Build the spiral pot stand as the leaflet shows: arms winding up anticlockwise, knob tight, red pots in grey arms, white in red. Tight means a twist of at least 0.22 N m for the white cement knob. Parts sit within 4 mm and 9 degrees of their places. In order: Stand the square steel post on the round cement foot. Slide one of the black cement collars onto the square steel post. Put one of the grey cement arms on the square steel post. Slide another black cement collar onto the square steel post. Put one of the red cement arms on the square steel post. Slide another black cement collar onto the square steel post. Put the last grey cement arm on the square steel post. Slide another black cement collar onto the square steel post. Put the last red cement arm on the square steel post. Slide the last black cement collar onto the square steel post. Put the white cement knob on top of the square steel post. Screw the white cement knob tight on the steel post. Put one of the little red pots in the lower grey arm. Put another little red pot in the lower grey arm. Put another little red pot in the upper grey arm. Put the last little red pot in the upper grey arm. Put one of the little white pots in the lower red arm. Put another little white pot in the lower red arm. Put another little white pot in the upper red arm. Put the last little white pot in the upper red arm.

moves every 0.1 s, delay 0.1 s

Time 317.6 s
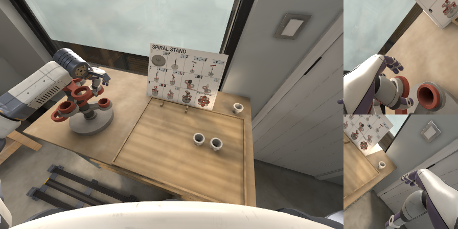C552 R611560294500600500498500600096t515488623i521606624m504606625r487607622l472604602e637567215 L412607370473596502483497402069t515495625i524412625m506412625r490460566l479461559e375574278 E500552

L553507476494509490500e506506505
L554507476494508490500
L554507476495508490500
L554508475495508489500
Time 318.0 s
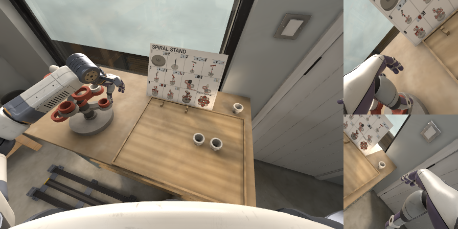C552 R611560294500600500498500600096t515488623i521606624m504606625r487607622l472604602e637567215 L433609361485599497471493404069t515495625i524412625m506412625r490460566l479461559e377576280 E500552

L554507476495508489500
L554507476494508490500
L554507476494508490500
L553507476495509490500
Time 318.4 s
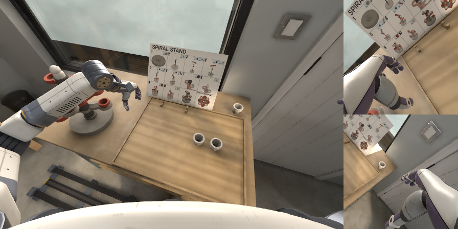C552 R611560294500600500498500600096t515488623i521606624m504606625r487607622l472604602e637567215 L454612352498600492461492408069t515495625i524412625m506412625r490460566l479461559e383582283 E500552

L554507476495509490500e519513511
L554507476495508490500
L555507477495508490500
L555507476495508490500
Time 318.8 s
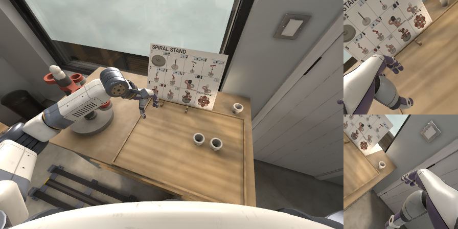C552 R611560294500600500498500600096t515488623i521606624m504606625r487607622l472604602e637567215 L475615343509598485450491414069t515495625i524412625m506412625r490460566l479461559e390587287 E500552

L554507476495508490500
L554508476494508490500
L554508476494508490500
L554508477495508490500
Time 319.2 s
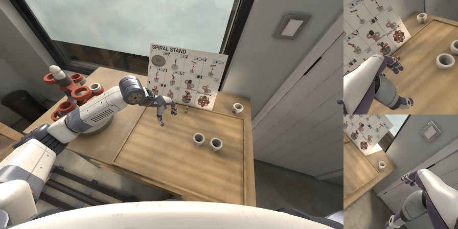C552 R611560294500600500498500600096t515488623i521606624m504606625r487607622l472604602e637567215 L499618333521595475439493421069t515495625i524412625m506412625r490460566l479461559e403596292 E500552

L554507477495508490500
L554507476495508490500
L548507478496507491500
L540506482497506492500
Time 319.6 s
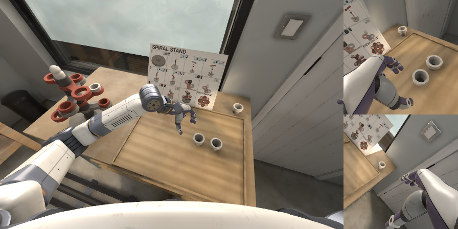C552 R611560294500600500498500600096t515488623i521606624m504606625r487607622l472604602e637567215 L517620325529590468431496428069t515495625i524412625m506412625r490460566l479461559e413601293 E500552

L527504489498504495500
L514502494498502497500
hold
hold
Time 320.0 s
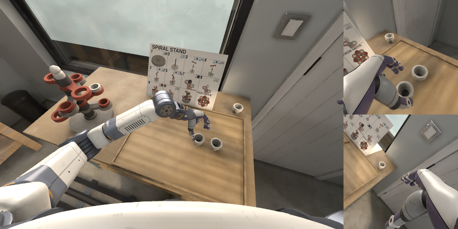C552 R611560294500600500498500600096t515488623i521606624m504606625r487607622l472604602e637567215 L529622320533587463426499432069t515495625i524412625m506412625r490460566l479461559e421605294 E500552

hold
hold
hold
L499500501
hold
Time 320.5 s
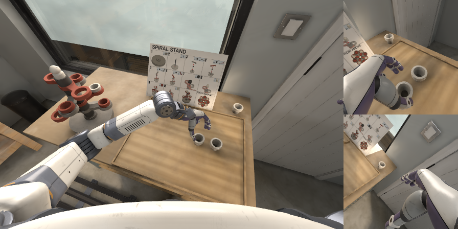C552 R611560294500600500498500600096t515488623i521606624m504606625r487607622l472604602e637568215 L529622320534586462427499432069t515495625i524412625m506412625r490460566l479461559e421605293 E500552

hold
hold
L500509500
L500519500
L499527500
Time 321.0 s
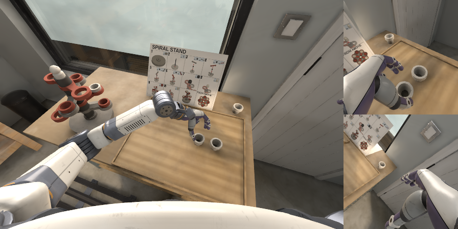C552 R611560294500600500498500600096t515488623i521606624m504606625r487607622l472604602e637568215 L529622320534586463427499432069t515495625i524412625m506412625r490460566l479461559e421605293 E500552

L499527500
L500523500
L500519499
L500510500
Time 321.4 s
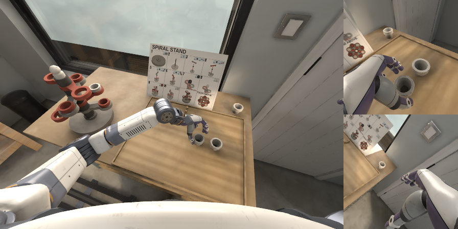C552 R611560294500600500498500600096t515488623i521606624m504606625r487607622l472604602e637568215 L529632320534586462427499432069t515495625i524412625m506412625r490460566l479461559e420609290 E500552

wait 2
L500500500
hold
Lt500496500i499505500m500505500
hold
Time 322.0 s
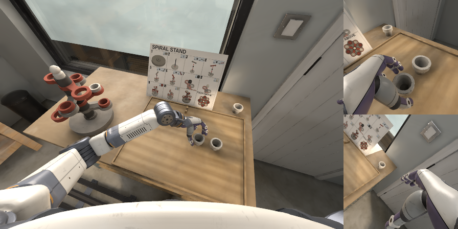C552 R611560294500600500498500600096t515488623i521606624m504606625r487607622l472604602e637568215 L529635320534586463427499432069t515495625i524412625m506412625r490460566l479461559e420610289 E500552

Lt500496500i500505500m500505500
Lt500496500i500505500m500505500
Li500505500m500505500
Lt500496500i500505500m500505500
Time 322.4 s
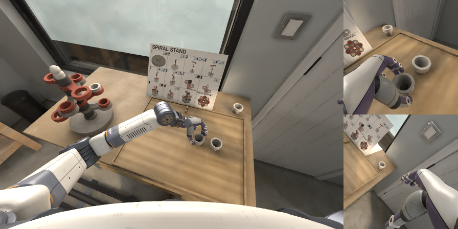C552 R611560294500600500498500600096t515488623i521606624m504606625r487607622l472604602e637568215 L529635320534586462427499432057t515490625i524418625m506418625r490460566l479461559e420610289 E500552

Lt500496500i500505500m500505500
Lt500496500i500505500m500505500
Lt500501500i500501500m500505500
Lt500494499i500502500m500502499
Lt501487498i499505499m500504498r500500497l500500498
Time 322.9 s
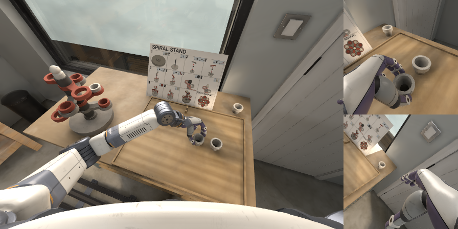C552 R611560294500600500498500600096t515488623i521606624m504606625r487607622l472604602e637568215 L529635320534586462427499432050t515488625i524423625m506424626r490460566l479461559e420610289 E500552

Lt501480497i499508499m500506498l501500497
L500492500t501483498m500508498r500500497e498495505
L500478500t501482498i499510499m500510498r500500497l501499497
L494463498r500500497
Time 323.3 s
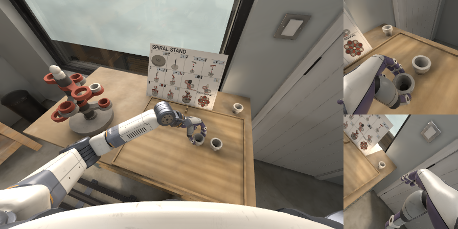C552 R611560294500600500498500600096t515488623i521606624m504606625r487607622l472604602e637568215 L529634320534586462427499432048t515486624i524423625m506423625r490460563l479461557e420609289 E500552

L485453495l500500498
L473451491500499500500r500500497l500500498
L464451487
L460454485500499500500r500499497l500499498
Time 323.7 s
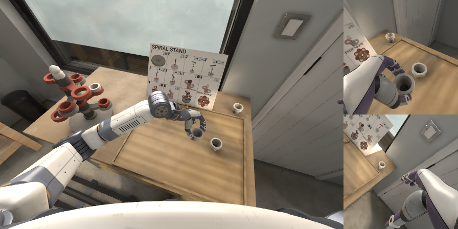C552 R611560294500600500498500600096t515488623i521606624m504606625r487607622l472604602e637567215 L524618318534586463427500432047t515486624i523424626m506424625r490460560l479460554e415604293 E500552

L458455485
L458455485500499500500
L458454485r499499499l500499499
L458454485499499500500
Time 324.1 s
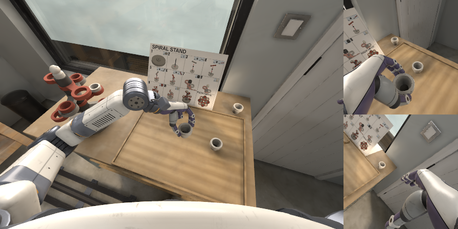C552 R611560294500600500498500600096t515488623i521606624m504606625r487607622l472604602e637568215 L507599312535587464428500430047t515486624i523424626m506424625r490459557l479459552e399594291 E500552

L458453485
L458454485499499501500r500499499l500499499
L458454485
L458454485499499500500
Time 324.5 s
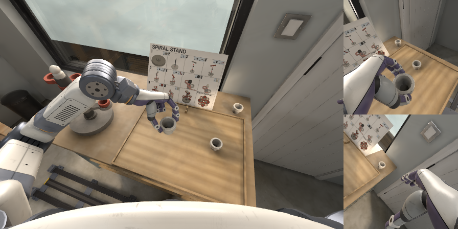C552 R611560294500600500498500600096t515488623i521606624m504606625r487607622l472604602e637568215 L493584306535587464429500429047t515486624i523424626m506424625r490458557l478458551e390587288 E500552

L458454485
L457453485499499500500
L457453485
L458454485500499500500
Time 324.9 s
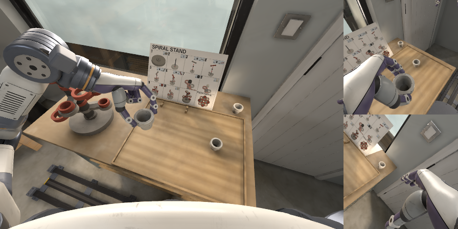C552 R611560294500600500498500600096t515488623i521606624m504606625r487607622l472604602e637568215 L477567300536587465430500428047t515486624i523424626m506424625r490458556l478458551e379576282 E500552

L457454486
L454455488499499500500
L451460491499499500500
L446468496499499500500
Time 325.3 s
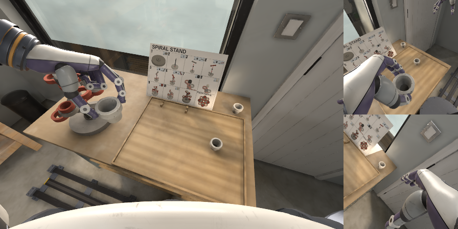C552 R611560294500600500498500600096t515488623i521606624m504606625r487607622l472604602e637567215 L461550295536587466432500427047t515486624i523424626m506424625r490458556l478458551e371566274 E500552

L441479503499499500500
L439492511499498500500
L440506518
L444518523500499500500
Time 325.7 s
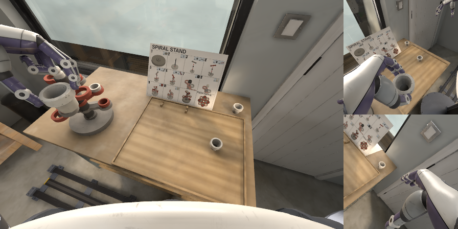C552 R611560294500600500498500600096t515488623i521606624m504606625r487607622l472604602e637568215 L440541295537586466433499425047t515486624i523424626m506424625r490458556l478458551e364562260 E500552

L449526527500499500500e495510475
L452532529e499517484
L453535530500498500500
L454535530
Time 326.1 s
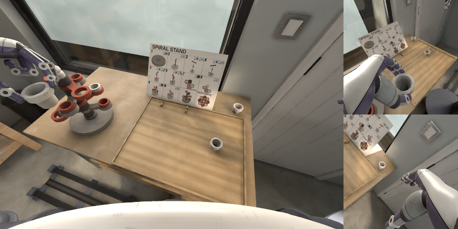C552 R611560294500600500498500600096t515488623i521606624m504606625r487607622l472604602e637567215 L418551305538586467435500424047t515486624i523424626m506424625r490458556l478458551e361567248 E500552

L454536530500498501500e499502492
L454535530e498496495
L453536530500498501500
L454535530
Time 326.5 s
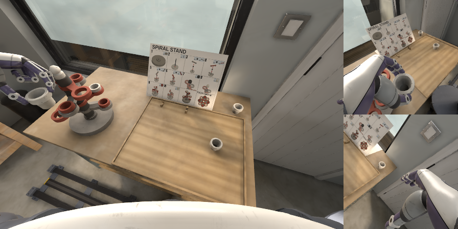C552 R611560294500600500498500600096t515488623i521606624m504606625r487607622l472604602e637568215 L403563314539586467436499423047t515486624i523424626m506424625r490458556l478458551e361568246 E500552

L454536531
L455535531500498501500
L456535530e508505524
L458537528e507499524
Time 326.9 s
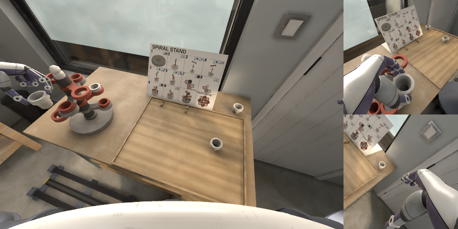C552 R611560294500600500498500600096t515488623i521606624m504606625r487607622l472604602e637567215 L386575325539586468438499422047t515486624i523424626m506424625r490458556l478458551e363571252 E500552

L464539526500499501500
L479538518
L500534507
L512524498
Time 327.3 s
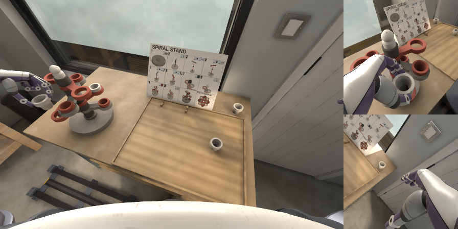C552 R611560294500600500498500600096t515488623i521606624m504606625r487607622l472604602e637567215 L372589334540586468439499421047t515486624i523424626m506424625r490458556l478458551e366572261 E500552

L511513496
hold
hold
Lt502481497i500509498m499508498r500499500
